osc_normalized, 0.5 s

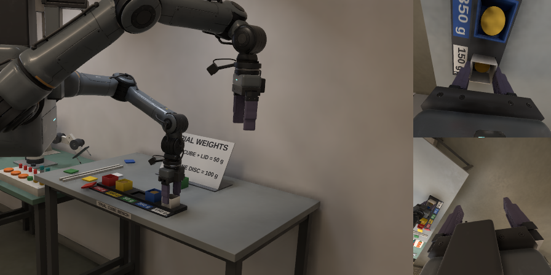R 590 -152 419, 0 0 -100, 0 -100 0, 94. L 461 307 43, 0 0 -100, 75 66 0, 49. Base. Camera 290 -1176 595, 19 96 -20, 98 -19 5

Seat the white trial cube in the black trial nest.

[0.000, 0.000, 0.000, 0.000, 0.000, 0.000, -1.00, -0.001, -0.004, -0.013, 0.000, 0.000, 0.000, -0.36, 0.000, 0.000, 0.000]
